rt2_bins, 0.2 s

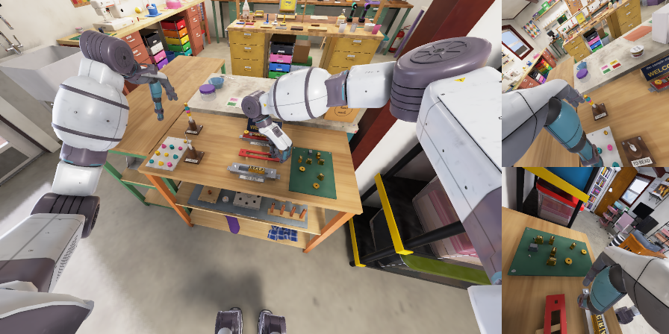R 668 -87 919, -1 -2 -100, -65 -76 2, 9, tips 22 37 153, 23 79 155, 9 54 93. L 763 381 1097, 0 0 -100, -100 0 0, 119, tips 21 13 152, 30 -130 154, 6 -130 154. Base. Camera 169 4 1477, 62 4 -79, 6 -100 0

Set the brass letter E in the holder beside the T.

0 132 111 128 128 128 51 235 128 128 128 128 128 128 128 128 128 128 128 128 128 128 128 0 128 128 128 128 128 128 128 128 128 128 128 128
